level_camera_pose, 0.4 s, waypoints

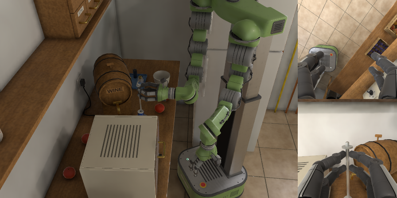R -84 949 1184, -98 1 18, 18 -1 98, 4, tips 19 -9 147, 18 11 146, -18 10 147, -18 -9 147. L 217 1155 851, 0 100 0, -90 0 -43, 106, tips 18 61 147, 18 -61 147, -18 -61 147, -18 60 146. Base. Camera 1286, -3 65 76, 100 4 0
R479737546402501518518499598004t500500500i500500500m500500500r500500500 L554789463500600500410500457106t500500500i500500500m500500500r500500500 B500500500

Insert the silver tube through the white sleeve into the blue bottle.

R478740546402501518518499598000t500505498i500492497m500491497r500508496
